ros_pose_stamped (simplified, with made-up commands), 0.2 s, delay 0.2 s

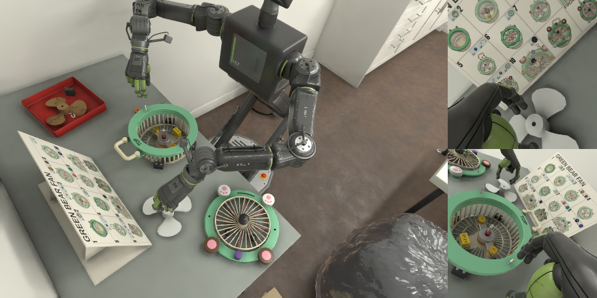R 433 -209 174, -5 5 -100, 80 60 -1, 50, tips 15 14 124, 23 79 125, 7 80 125, -10 40 65, -21 39 59. L 646 180 75, -1 -1 -100, -96 28 0, 52, tips 15 -13 124, 24 -80 125, 6 -80 125, -10 -41 66, -22 -39 60. Base. Camera 921 536 962, -50 -35 -79, -68 72 12
right_pose: {position: {x: 0.4331, y: -0.2089, z: 0.1741}, orientation: {x: -0.450, y: -0.892, z: -0.011, w: 0.035}}
right_gripper: {position: 0.0501}
right_thumb: {thumb_x: 0.0151, thumb_y: 0.0144, thumb_z: 0.1242}
right_index: {index_x: 0.0234, index_y: 0.0794, index_z: 0.1255}
right_middle: {middle_x: 0.0066, middle_y: 0.0796, middle_z: 0.1250}
right_ring: {ring_x: -0.0096, ring_y: 0.0405, ring_z: 0.0655}
right_little: {little_x: -0.0215, little_y: 0.0393, little_z: 0.0593}
left_pose: {position: {x: 0.6458, y: 0.1803, z: 0.0745}, orientation: {x: 0.599, y: -0.801, z: 0.002, w: 0.005}}
left_gripper: {position: 0.0525}
left_thumb: {thumb_x: 0.0148, thumb_y: -0.0128, thumb_z: 0.1244}
left_index: {index_x: 0.0238, index_y: -0.0802, index_z: 0.1252}
left_middle: {middle_x: 0.0064, middle_y: -0.0804, middle_z: 0.1252}
left_ring: {ring_x: -0.0098, ring_y: -0.0405, ring_z: 0.0661}
left_little: {little_x: -0.0217, little_y: -0.0391, little_z: 0.0598}
base: {forward: 0.0000, left: 0.0000, turn_left: 0.000}

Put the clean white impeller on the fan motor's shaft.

right_pose: {position: {x: 0.4383, y: -0.2837, z: 0.1893}, orientation: {x: -0.637, y: -0.771, z: 0.001, w: 0.012}}
right_thumb: {thumb_x: 0.0151, thumb_y: 0.0137, thumb_z: 0.1242}
right_index: {index_x: 0.0235, index_y: 0.0802, index_z: 0.1252}
right_ring: {ring_x: -0.0096, ring_y: 0.0405, ring_z: 0.0656}
right_little: {little_x: -0.0209, little_y: 0.0393, little_z: 0.0586}
left_pose: {position: {x: 0.6551, y: 0.1739, z: 0.0649}, orientation: {x: 0.593, y: -0.805, z: 0.003, w: 0.002}}
left_thumb: {thumb_x: 0.0149, thumb_y: -0.0134, thumb_z: 0.1245}
left_index: {index_x: 0.0244, index_y: -0.0797, index_z: 0.1254}
left_middle: {middle_x: 0.0064, middle_y: -0.0804, middle_z: 0.1256}
left_ring: {ring_x: -0.0098, ring_y: -0.0406, ring_z: 0.0662}
left_little: {little_x: -0.0215, little_y: -0.0391, little_z: 0.0598}
base: {forward: 0.0000, left: 0.0002, turn_left: 0.000}
